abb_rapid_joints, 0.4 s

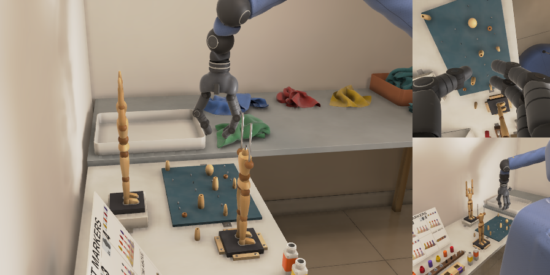R joints 126 33 -128 106 -66 24 -29, 764 -214 202, 0 1 -100, -99 -11 -1, 31, tips 0 -27 177, 15 26 178, -15 26 178. Torso joints 565. Camera 471 1027 709, 23 -89 -39, -97 -26 2
MoveAbsJ [126.4,33.4,-127.5,105.5,-66.4,24.2,-28.7], vmax, fine, tool0;
g_MoveTo 30.6;
Set_thumb [0.0,-27.1,176.7];
Set_index [15.2,25.7,177.9];
Set_middle [-15.2,26.3,178.4];
Set_torso [565.3];

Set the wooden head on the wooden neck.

MoveAbsJ [119.0,37.2,-127.6,101.2,-66.3,17.9,-35.6], vmax, fine, tool0;
g_MoveTo 30.7;
Set_thumb [0.0,-27.2,176.7];
Set_index [15.2,26.1,178.7];
Set_middle [-15.2,26.4,178.3];
Set_torso [563.8];
